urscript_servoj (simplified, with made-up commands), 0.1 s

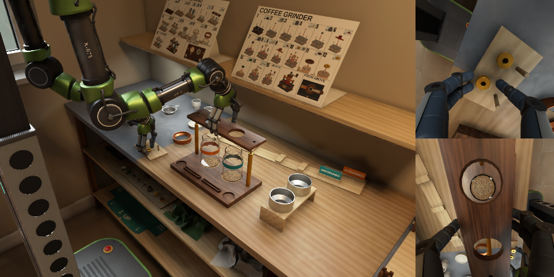R joints 16 -1 107 11 -67 164, 510 -324 1042, 0 0 -100, -100 1 0, 83, tips 0 -50 145, 12 51 146, -12 51 146. L joints -47 -3 76 -42 -64 -94, 376 2 849, 0 0 -100, 93 38 0, 38, tips 0 28 145, 12 -27 147, -12 -27 147. Torso joints 844. Base. Camera -247 -1043 1623, 58 62 -52, 73 -68 0
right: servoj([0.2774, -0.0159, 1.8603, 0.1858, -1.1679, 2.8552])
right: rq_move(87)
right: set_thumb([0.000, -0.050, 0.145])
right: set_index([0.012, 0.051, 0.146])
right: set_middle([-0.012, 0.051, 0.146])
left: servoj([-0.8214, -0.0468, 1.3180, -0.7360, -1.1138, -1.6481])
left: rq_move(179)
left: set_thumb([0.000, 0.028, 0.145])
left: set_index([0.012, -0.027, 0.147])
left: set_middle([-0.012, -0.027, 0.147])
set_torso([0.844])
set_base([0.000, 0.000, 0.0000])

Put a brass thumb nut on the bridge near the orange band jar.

right: servoj([0.2519, -0.0250, 1.8549, 0.1729, -1.1471, 2.8812])
right: rq_move(117)
right: set_thumb([0.000, -0.014, 0.138])
right: set_index([0.012, 0.020, 0.143])
right: set_middle([-0.012, 0.022, 0.143])
left: servoj([-0.8223, -0.0457, 1.3144, -0.7375, -1.1121, -1.6448])
left: set_thumb([0.000, 0.028, 0.146])
set_base([0.000, 0.000, 0.0002])
